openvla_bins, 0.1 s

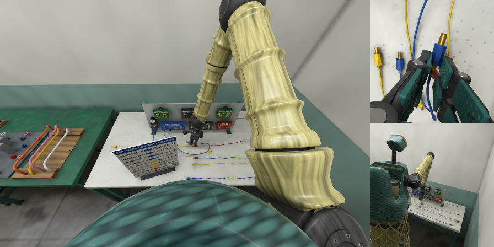R 60 135 886, -7 64 77, 22 -74 64, 14. Base. Head -16 49. Camera 875, 0 -66 -75

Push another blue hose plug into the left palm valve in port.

131 137 120 128 135 136 0 128 128 128 128 128
